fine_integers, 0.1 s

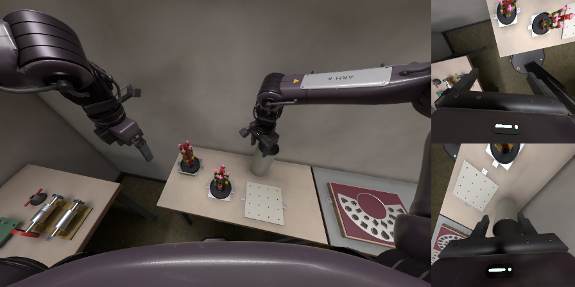R 494 -192 262, 0 -8 -100, 88 48 -4, 64. L 394 241 404, 0 0 -100, -50 -87 0, 110. Base. Camera 132 0 756, 62 -1 -78, -2 -100 0
49389,-19229,26189,15760,26708,-1118,6356,39364,24126,40430,-30326,8119,31,11000,0,0,0

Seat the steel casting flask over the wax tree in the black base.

52054,-23406,25619,17250,26014,-507,10356,39379,24098,40430,-30328,8118,35,11000,13,2,0
